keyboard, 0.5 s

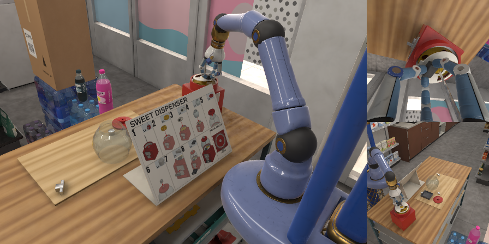R 154 550 1208, -9 99 12, -59 -15 79, 23, tips 0 -11 141, 23 6 145, -23 5 145. Base. Camera 766, 3 56 83, 100 -5 0

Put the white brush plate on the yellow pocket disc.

> f11 w1 x15
